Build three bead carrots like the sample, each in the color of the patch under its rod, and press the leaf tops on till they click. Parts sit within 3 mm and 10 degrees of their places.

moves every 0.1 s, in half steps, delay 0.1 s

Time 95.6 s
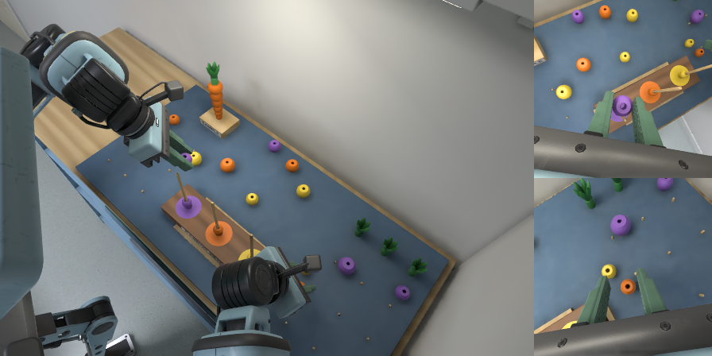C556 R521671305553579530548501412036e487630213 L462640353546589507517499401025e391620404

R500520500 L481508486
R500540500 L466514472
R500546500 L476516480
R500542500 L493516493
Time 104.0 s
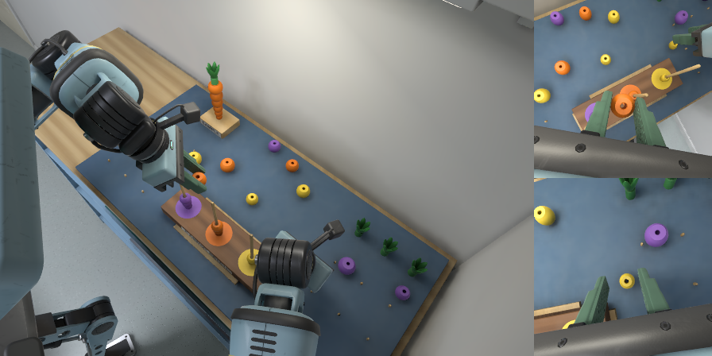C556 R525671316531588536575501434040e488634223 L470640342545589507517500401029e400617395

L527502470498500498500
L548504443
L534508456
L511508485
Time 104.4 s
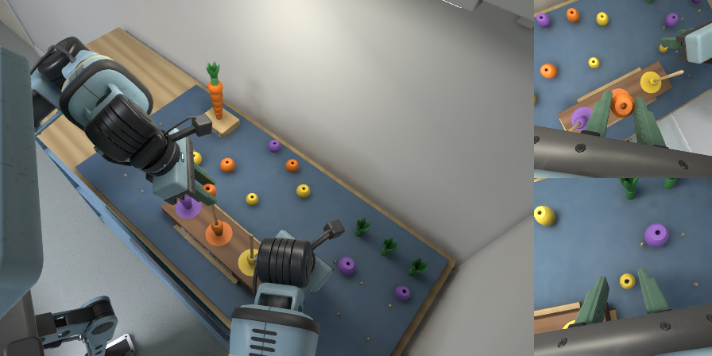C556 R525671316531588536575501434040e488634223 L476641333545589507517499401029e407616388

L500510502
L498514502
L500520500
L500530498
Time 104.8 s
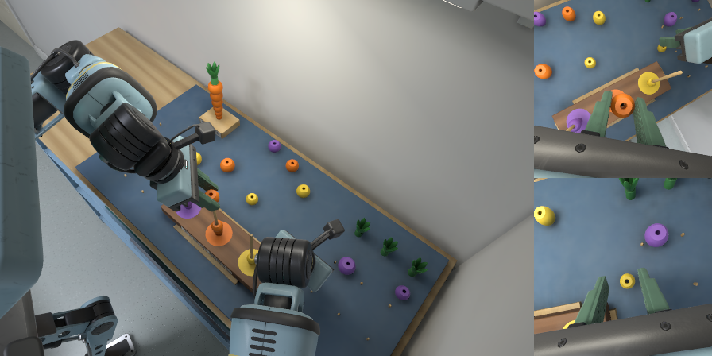C556 R525671316531588536575501434040e488634223 L476644334546589507517499401029e407618389

L500550500
L500570500
L500580500
L500576500e500536512
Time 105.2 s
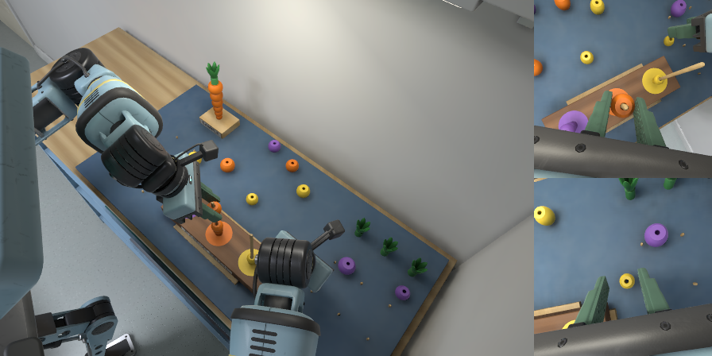C556 R525671316531588536575501434040e488634223 L476656333546589507517499401029e407623391

L500556500e501524506
L500532500e499510504
L500514500e500508502
L500502500e498502502
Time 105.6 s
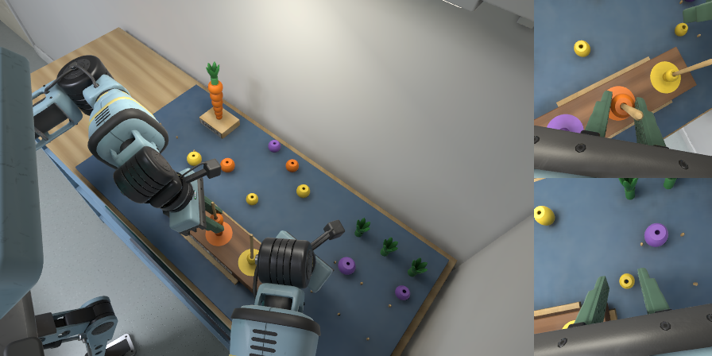C556 R525671316531588536575501434040e488634223 L476667333546589507517499401029e407629392

hold
hold
hold
hold
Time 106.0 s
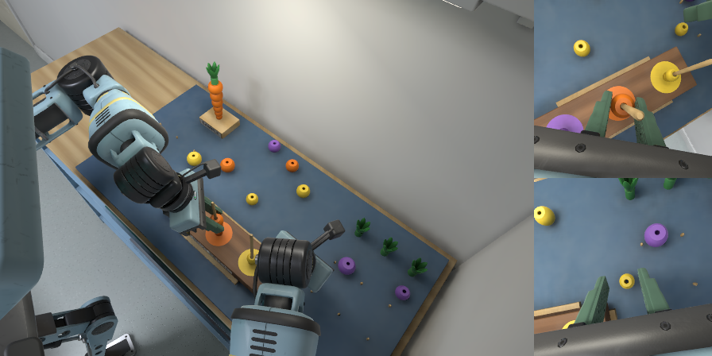C556 R525671316531588536575501434040e488634223 L476667334546589506517499401029e407629393

L500500500500500500525
hold
hold
hold
hold
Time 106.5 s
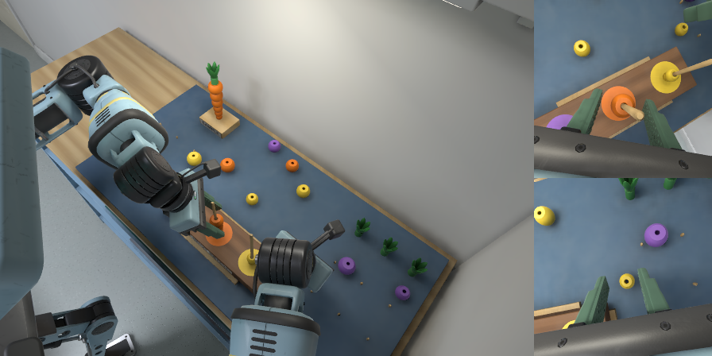C556 R525671316531588536575501434040e488634223 L476667334546589507517499401054e407629393

hold
L494488499
L485470497
L494456501
L519450513
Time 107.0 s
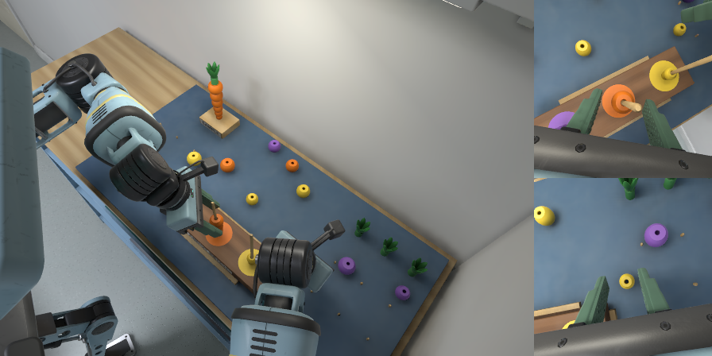C556 R525671316531588536575501434040e488634223 L475664333546589506517498401054e407628393

L549458523
L574476532
L584492540
L584502544
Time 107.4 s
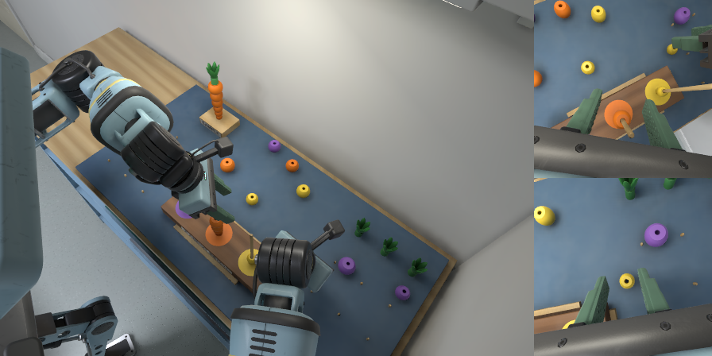C556 R525671316531588536575501434040e488634223 L484655338546589506517499401054e408624390

L580512551502500500500
L573524559
L564530567
L557532572
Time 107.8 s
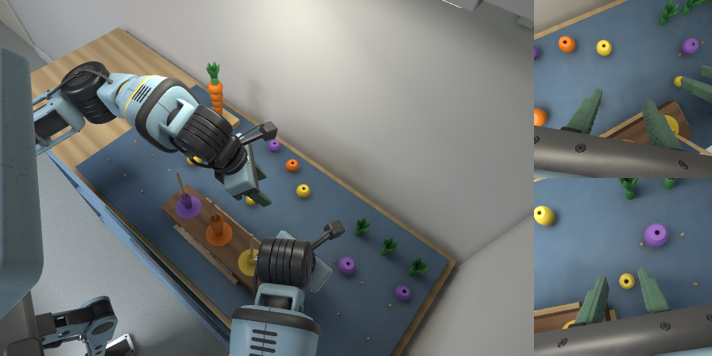C556 R525671316531588536575501434040e488634223 L502658349545589507516499401054e413627385

L550532576
L543530581
L536530587
L532530587
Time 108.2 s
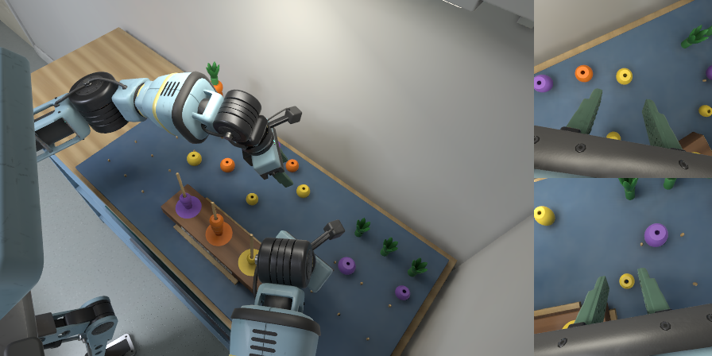C556 R525671316531588536575501434040e488634223 L513664365545589507516499401054e415632383

L526534576
L517538556
L511530534
hold
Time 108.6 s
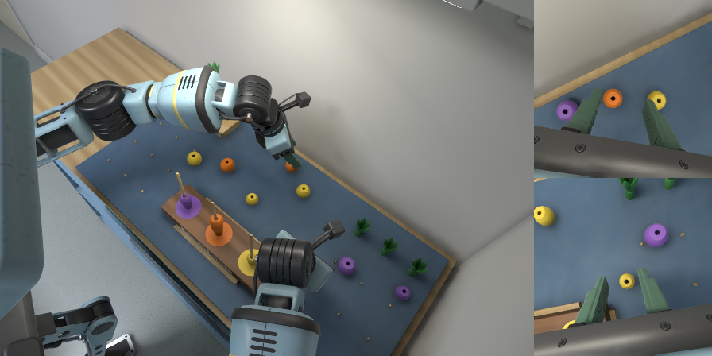C556 R525671316531588536575501434040e488634223 L518672382545589507516499401054e417635381

L500502502
hold
hold
L500526500
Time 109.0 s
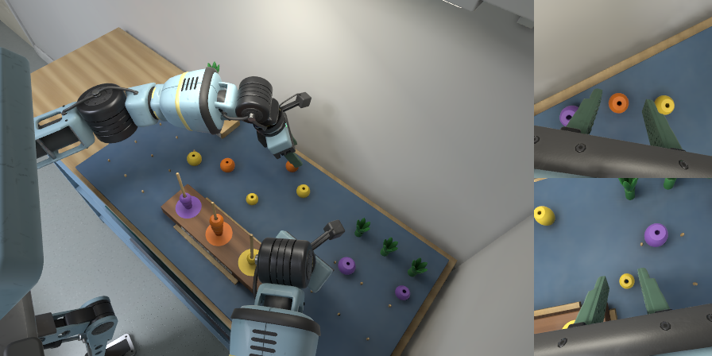C556 R525671316531588536575501434040e488634223 L519673383546589507516499401054e417636380

L500552500
L500556500
L500544500
L500532500
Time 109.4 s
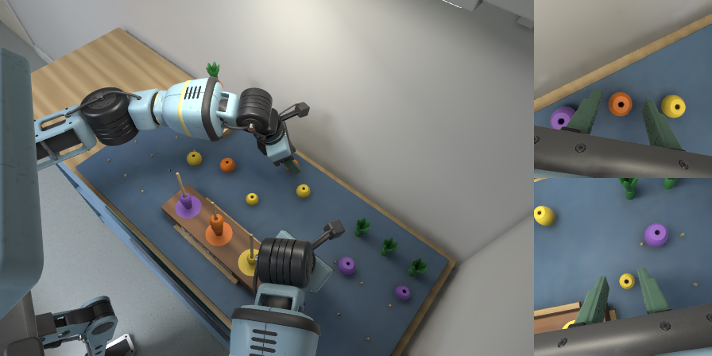C556 R525671316531588536575501434040e488634223 L519682383546589507516499401054e417641382

L500522500
L500510500
hold
hold
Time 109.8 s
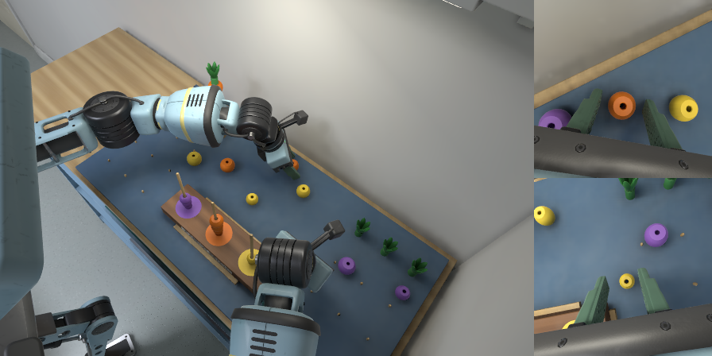C556 R525671316531588536575501434040e488634223 L519687383546589507517499401054e417643382

L500500500500500500477
hold
hold
hold
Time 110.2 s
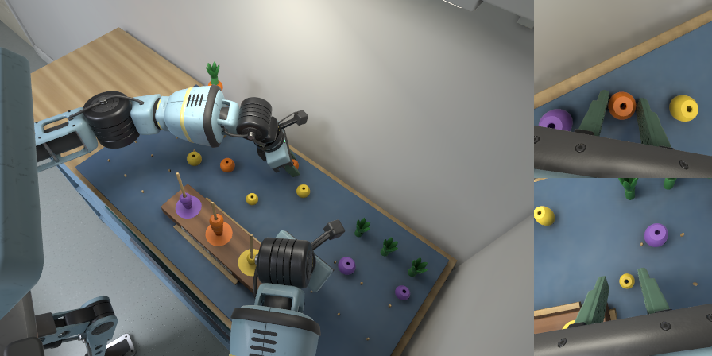C556 R525671316531588536575501434040e488634223 L519687383546589507517499401033e417643382

R502500500 L500496500
R516498497500502498500 L500476500
R531496494502506498500 L497454496
R549496488504508497500e500494498 L483438479
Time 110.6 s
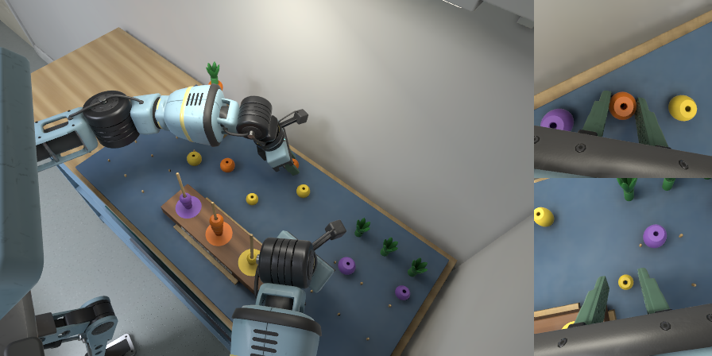C556 R526671316532588536574501433040e488634223 L519685383546589507517499401033e417642382

R560496484504510497500 L468432462
R564494483505512495500 L457436448
R566494485505514495500 L449444439
R566494485503514495500 L446448435
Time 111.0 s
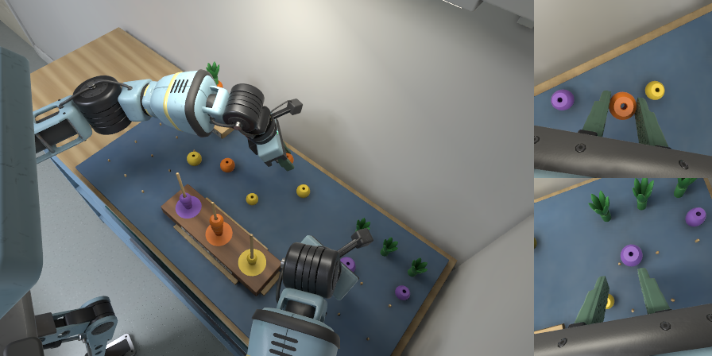C556 R540670312537586536568501427040e489634224 L511669374546588507517500401033e412634389

R564494485503512495500 L446448435
R566494485503512495500 L446448433
R568494482505514493500 L446448433e487462505
R566494485505514493500 L446448433
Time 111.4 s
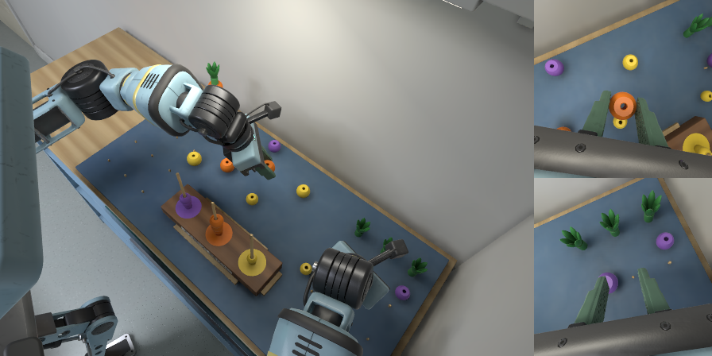C556 R555669308543584534561501420040e489634228 L499658360546588507517500401033e408627391

R566494483503512495500 L446448435
R564498485503512495500 L446448433
R562502485503512493500 L448450437
R549510488501510494500 L456458446
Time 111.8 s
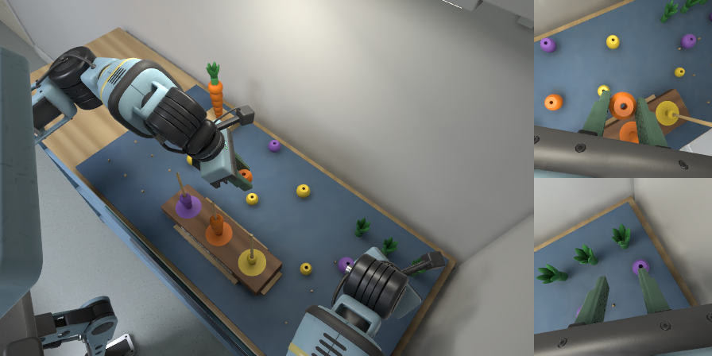C556 R568668305548581532554501416040e488635233 L489648347546588507517500401033e407621390

R531518492501508496500 L467468458
R516514497502506498500 L481482477
L494494493
hold
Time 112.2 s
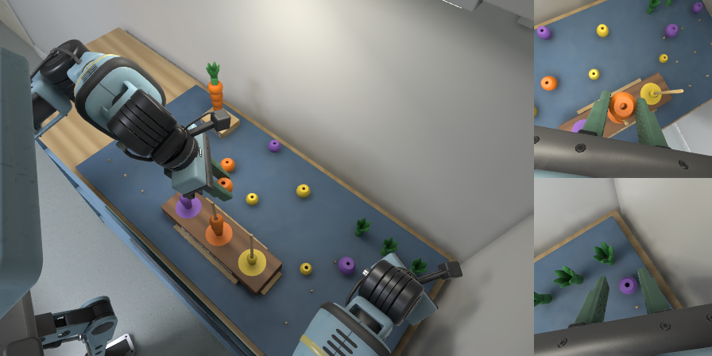C556 R575671303553580530548501412040e488636238 L482640338546588507517499401033e407616388

hold
R500520500 L480506484
R500540500 L463510469
R500548498 L473514477
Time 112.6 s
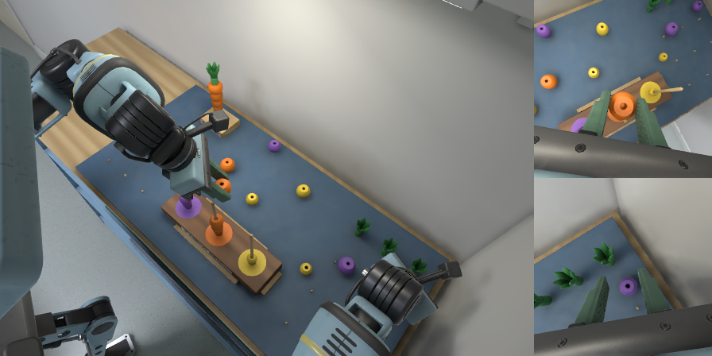C556 R576672303553579530548501412040e488637237 L480641337546589507517499401033e407616388

R500540500 L491516494
R500536500 L498522500
R500528502 L500528500
R500520500 L500538500
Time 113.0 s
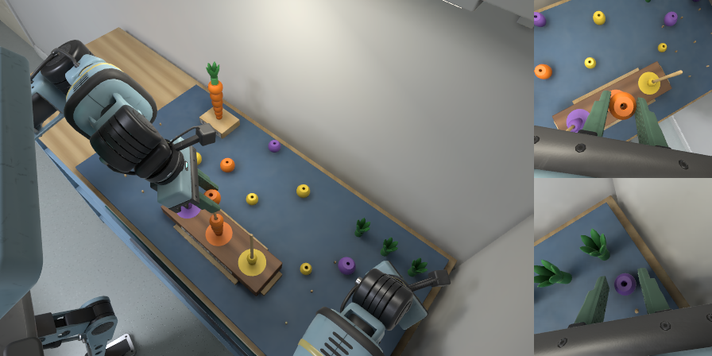C556 R576681303553580530548501412040e489642236 L476644334546589507517499401033e407618389

R500512500 L500548500
R500504500 L500554500
L500552500
L500542500
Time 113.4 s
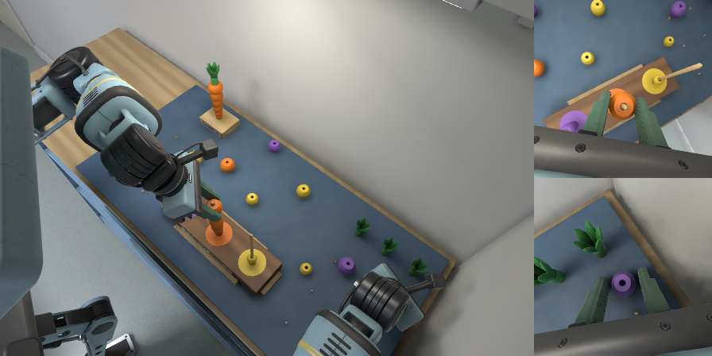C556 R576684303553580530548501412040e489643236 L476654334546589507517499401033e407623391

L500528500
L500514500
hold
hold
